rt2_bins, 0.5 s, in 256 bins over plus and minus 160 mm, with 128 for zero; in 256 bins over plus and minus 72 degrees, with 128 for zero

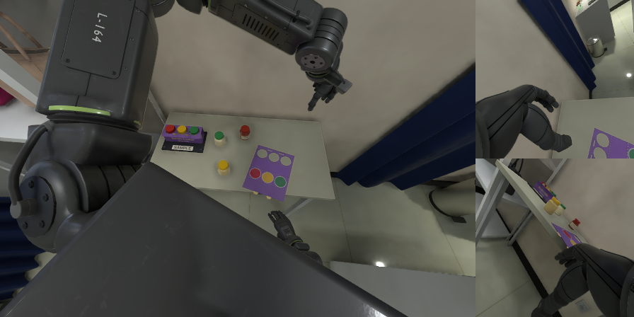R 265 -57 745, 16 18 -97, 63 74 24, 81, tips 13 -10 103, 18 89 104, 3 90 105, -11 90 102, -24 88 86. L 540 18 1164, 0 0 -100, -91 42 0, 50, tips 13 -8 105, 20 -70 106, 5 -71 105, -8 -33 56, -18 -33 50. Base. Head 30 61. Camera 110 33 1490, 42 25 -87, 50 -86 0

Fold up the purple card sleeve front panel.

0 130 128 109 128 128 128 0 128 128 128 128 128 128 128 128 128 128 128 128 128 128 128 130 159 35 129 128 90 107 128 130 128 129 128 128 128 128 128 128 127 127 128 128 128 128 128 128 128 128
